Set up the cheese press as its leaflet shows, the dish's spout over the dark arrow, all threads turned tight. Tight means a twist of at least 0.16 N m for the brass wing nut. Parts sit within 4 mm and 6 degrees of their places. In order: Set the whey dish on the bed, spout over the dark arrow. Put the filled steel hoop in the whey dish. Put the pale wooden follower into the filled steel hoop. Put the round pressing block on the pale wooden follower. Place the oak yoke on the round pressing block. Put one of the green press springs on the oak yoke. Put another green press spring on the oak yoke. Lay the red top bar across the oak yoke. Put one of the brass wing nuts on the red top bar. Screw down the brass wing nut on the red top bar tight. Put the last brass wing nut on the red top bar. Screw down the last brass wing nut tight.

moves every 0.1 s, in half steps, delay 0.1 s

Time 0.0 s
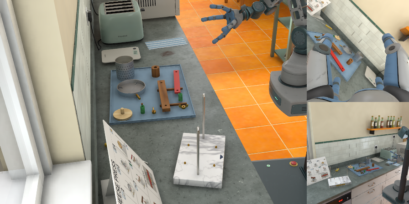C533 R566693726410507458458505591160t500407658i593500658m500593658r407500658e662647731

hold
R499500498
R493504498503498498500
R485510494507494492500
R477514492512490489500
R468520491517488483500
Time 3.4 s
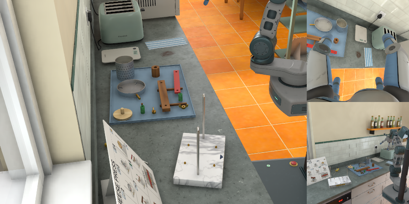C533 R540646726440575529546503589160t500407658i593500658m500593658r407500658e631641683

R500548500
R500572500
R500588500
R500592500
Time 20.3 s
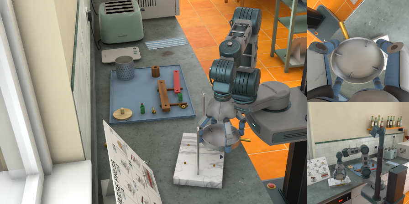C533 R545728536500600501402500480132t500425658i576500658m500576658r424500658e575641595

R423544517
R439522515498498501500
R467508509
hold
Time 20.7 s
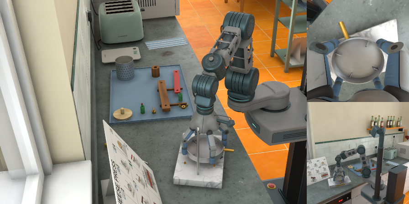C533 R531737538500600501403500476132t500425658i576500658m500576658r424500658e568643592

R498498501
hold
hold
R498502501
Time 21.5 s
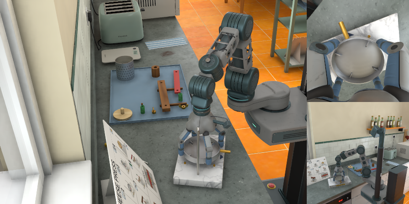C533 R530738539500600501403500477132t500425658i576500658m500576658r424500658e568643592

R498510501
R500510500500502500500
R500510500
R501510502
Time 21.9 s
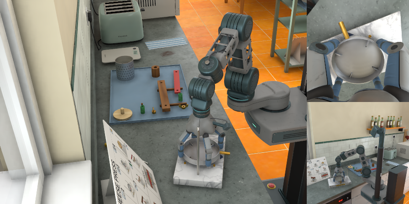C533 R530741539500600500403500478132t500425658i576500658m500576658r424500658e567643591

R501510502
R500506500
hold
R500500500
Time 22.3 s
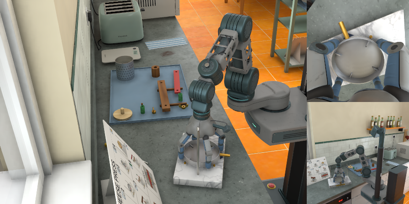C533 R530743539500600500403500478132t500425658i576500658m500576658r424500658e567644591

Rt500532500i453501496m499452496r548501496
Ri453501496m499452496r548501496
Rt500526501i459501498m499458498r542501498
Rt500521502i475501502m499466501r526501502
Rt500506503i499501503m500485504r501501503
Rt500495503i529500493m500505503r471500493
R500502500t500483500i544500482m500514500r457500482
Rt500485498i536500484m500512499r464500484
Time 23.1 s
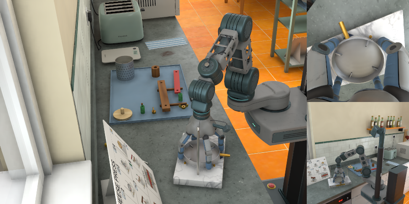C533 R530743539500600500403500478145t500417660i598500654m500581660r402500654e567644591

Rt500489497i520500488m500512497r479500488
Ri509500494r492500494
Ri506500496r494500495
R500494500t500506500i506500495m500495499r494500495
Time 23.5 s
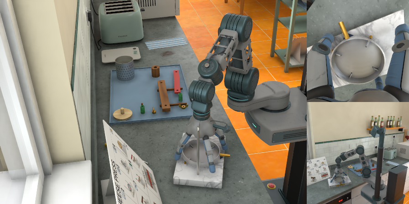C533 R530743539500600500403500478160t500407657i620500641m500593658r380500642e567644591

R500468503500498500500t500506502i503500497m500496502r496500497
R498436507500494500500t500513504i499500500m500480505r502500502
R493404518498488501500t500504500i501500499m500496500r499500499
R488384534496488505500t500501498m500501498r499500499
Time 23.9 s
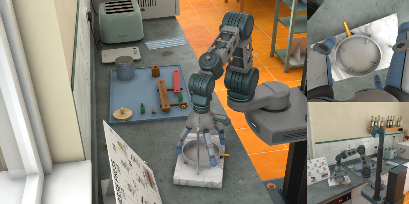C533 R529731540499600500404499473143t500418660i622500640m500580661r378500640e570642596

R486378555492504509500t500498497m500505496
R486386568487524512500t500501499m500501498
R482412566485550514500t500501500m500499500
R480440554484568512500t500513502i497500503m500482503r503500503
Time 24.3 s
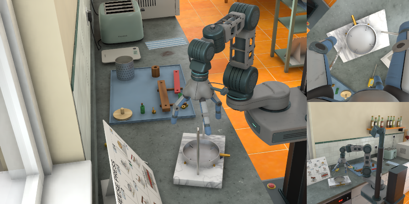C533 R526707553490599491401489489148t500417657i624500638m500584658r376500638e580640612

R478462541484578509500t500501500i500500499m500499500r499500500
R475472536485580506500t500507501i497500502m500489502r503500502
R467478537486578505500t500494499i501500499m500507498r499500499
R460484540485578504500
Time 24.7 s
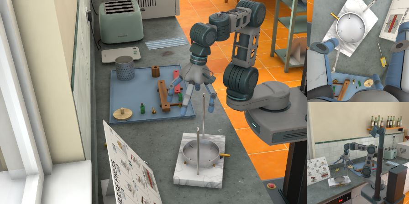C533 R520701561479597489412486546134t500423659i622500640m500576660r378500640e585641617

R449488555485578506500r498500498
R438492574485576506500
R427496594486568511500e501500522
R424502609488558514500
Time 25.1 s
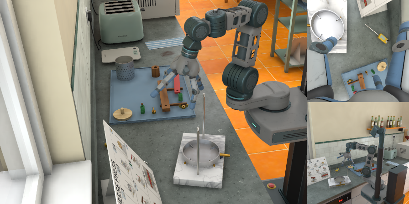C533 R507699576469595492451491586145t500418658i624500638m500582658r376500638e586641620

R428506621491546514500
R434508623494538515500
R438510625496532518500
R444510629497526520500
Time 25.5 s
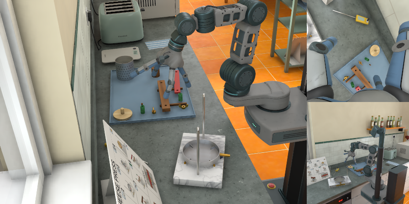C533 R492700602458591498480492598146t500418658i624500638m500582658r376500638e588641626

R450510631498522521500
R456510632498522521500
R460510634500522520500
R463510635501522519500
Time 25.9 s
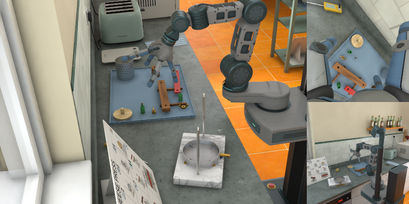C533 R483702626447584504496492600146t500418658i624500638m500582658r376500638e589641630

R463510635502522516500
R466510635500524513500
R464510633498524507500
R464510636497524502500
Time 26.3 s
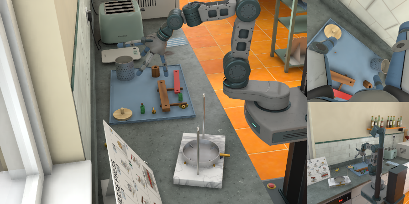C533 R474704659440579515516494599146t500418658i624500638m500582658r376500638e583640636

R463514635496526498500
R463516635492526493500
R459520633492526489500
R456528632489526486500
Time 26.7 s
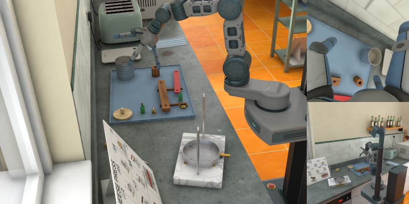C533 R466707687448583521534497594146t500418658i624500638m500582658r376500638e566642647

R454542619488524484500
R454556599488520484500
R462558566493512490500
R471550531498504497500
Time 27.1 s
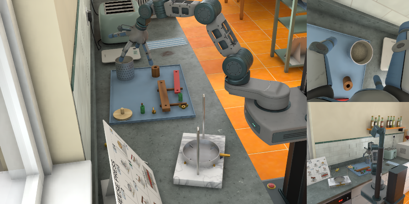C533 R457718709461590520547501588146t500418658i624500638m500582658r376500638e546653661

R486528508
hold
hold
hold
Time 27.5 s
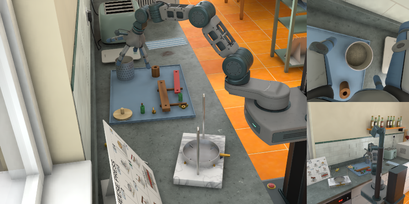C533 R456722710461590520547500588146t500418658i624500638m500582658r376500638e544655662

hold
hold
R499500498
hold
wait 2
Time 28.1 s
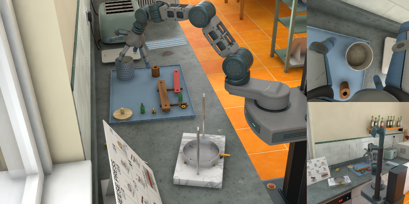C533 R455722709461590520547500588146t500418658i624500638m500582658r376500638e544655662

R495512504502502499500t500505500m500495500
R492528509t500511500m500489500
R486540511t500511500m500489500
R485542514t500502500m500495500
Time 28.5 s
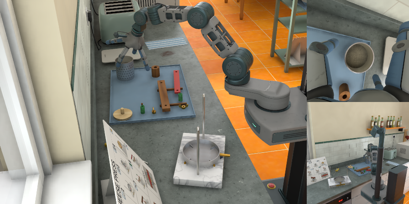C533 R454727711462590521548500588128t500427658i624500638m500574658r376500638e542658663

R486536511t500512500i496500504m500480500r503500503
R488528507500500500500t500504500i499500500m500494500r500500501
R492516503t500515500i497500503m500479500r503500503
Rt500497499i502500498m500507499r499500499
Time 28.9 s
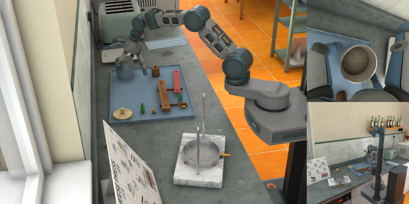C533 R451733712462590521548500588107t500435658i622500640m500561658r377500639e539661665

hold
R502498499r498500498
Rt500497500
Rt500506500m500495500
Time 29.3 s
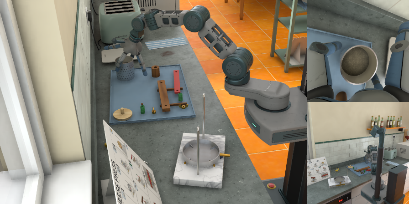C533 R451733712462590521548500588118t500431657i624500638m500569657r376500638e539661665

Rt500513500m500487500
Rt500513500
Rt500512500m500488500
Rt500503500m500496500
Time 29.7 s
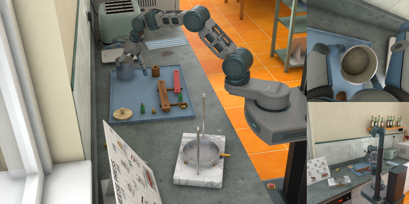C533 R451733712462590521548500588093t500445657i624500638m500556657r376500638e539661665

Rt500511499i498500502m500483498r504500503
Rt500521495i495500504m500468492r507500506
Rt500530491i493500506m500456485
Rt500528492i493500506m500458486r507500505
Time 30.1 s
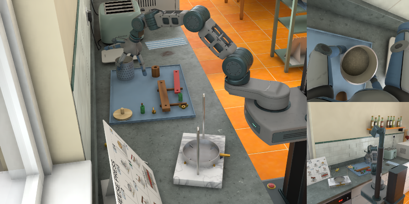C533 R451733712462590521548500588087t500448657i620500642m500553657r381500643e539661665

Rt500529492i493500505m500457485r507500505
Rt500528493i493500505m500459486r507500505
Rt500527493i493500505m500460487r507500505
Rt500526494i493500505m500461488r507500505
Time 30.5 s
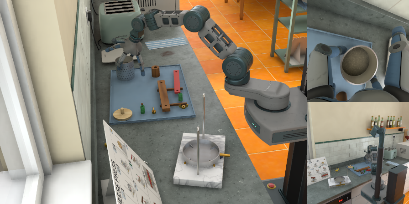C533 R451733712462590521548499588086t500448657i612500648m500553657r389500648e539661665

Ri493500505r507500504
R500486500t500525494m500462488r507500504
R502456496i498500501m500462489r508500504
R504422482i502500499r507500504
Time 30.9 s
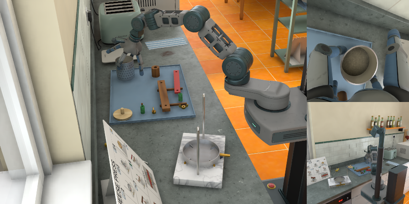C533 R451730712462590521548499588086t500448657i605500653m500553657r397500653e539661664

R512392456501496502500
R519386429500492500500t500524494i500500499
R525392409498492501500i501500499e545456457
R529404399497492500500e550458453
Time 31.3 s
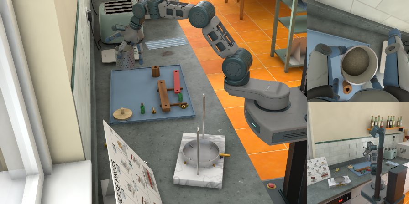C533 R455709699460590520544500590087t500448657i606500652m500554657r402500656e546652657

R534410395497490500500i496500502
R536416387497488500500
R536424381497488500500
R539432381496488501500i495500502
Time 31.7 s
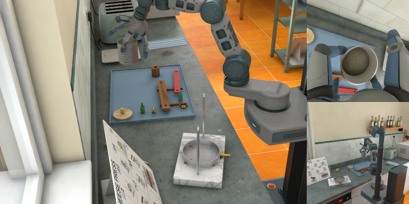C533 R462692676459590515537502593087t500448657i603500653m500554657r402500656e557645645

R542436379496486501500
R544442378496486501500i495500502
R546446374496484501500
R549452374496484501500
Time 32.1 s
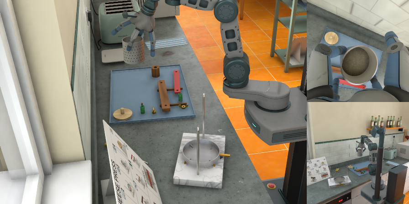C533 R471680651456590508528505596086t500448657i598500655m500554657r402500656e568641636

R552456375494484499500
R553462374494484499500
R555468372494484499500
R556472371494484499500
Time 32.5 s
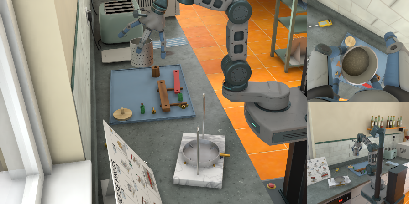C533 R480673628456590501518508598086t500448657i598500655m500554657r402500656e575640629

R558476373493484498500
R559482374493482498500
R557486376493482498500
R558492373494480499500
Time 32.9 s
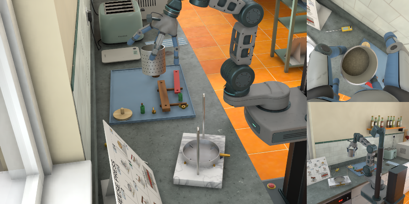C533 R494669598457590491505513599086t500448657i598500655m500554657r402500656e585641618

R556498371494478499500
R556506374496478498500
R557514378496476498500
R558524377499476498500
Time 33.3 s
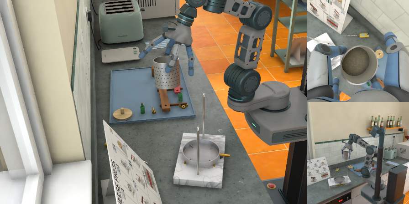C533 R506671570460590482489515598086t500448657i598500655m500554657r402500656e590641612

R560536383500480500500
R564550388504488502500
R568564397508496504500
R575576412512504506500
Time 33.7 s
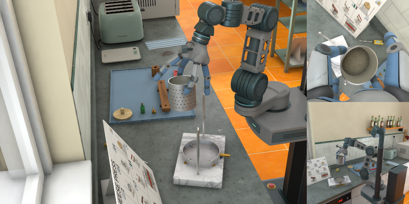C533 R519682547461590481479512597086t500448657i598500655m500554657r402500656e596641603

R579584429512512506500
R584590448512518503500
R587598466511522502500
R565598487508524501500
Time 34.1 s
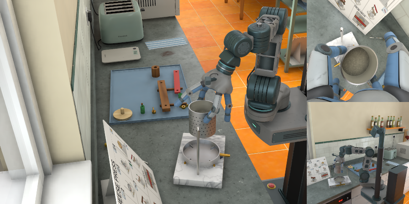C533 R536702535457590494491502600086t500448657i598500655m500554657r402500656e603641595

R518588511506520501500
R473568525503514498500
R451540524
R456514515500502500500
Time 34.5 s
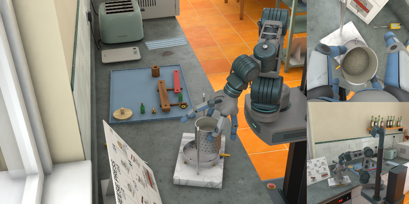C533 R534717538456590502502499600086t500448657i598500655m500554657r402500656e600641592

hold
R497494502
hold
hold
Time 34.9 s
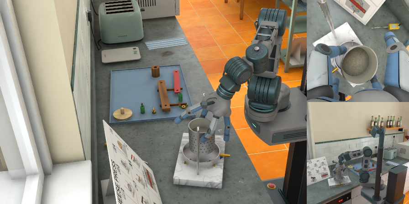C533 R531717539456590502502499600086t500448657i598500655m500554657r402500656e599641592

hold
hold
hold
R501496502
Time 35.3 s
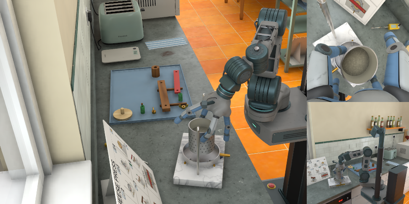C533 R531717539456590502502499600086t500448657i598500655m500554657r402500656e599641592

hold
hold
R500508500
R499522498
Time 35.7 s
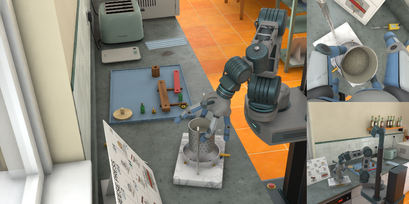C533 R531718539456590502502499600086t500448657i598500655m500554657r402500656e599641592

R500532500501498502500
R500530500
R503524500
R503516500
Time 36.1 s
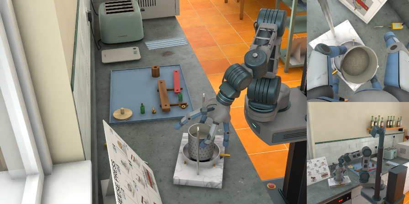C533 R531725539455589502501499600086t500448657i598500655m500554657r402500656e598640590

R501508502
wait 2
R500500500t500518497m500471493
Rt500506499m500490498
Rt500499500m500501500
Rt500497500m500503500
Rt500495500m500505500
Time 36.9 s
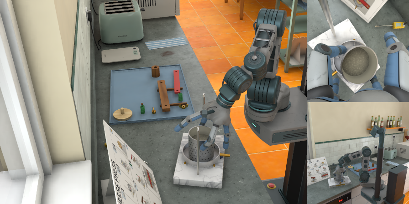C533 R531726539455589502501499600090t500446657i598500655m500556657r402500656e598640590

Rt500486500i512500494m500513500r487500493
Ri518500490m500511500r481500488
Rt500492501i515500491m500507500r481500487
Ri514500490r485500489
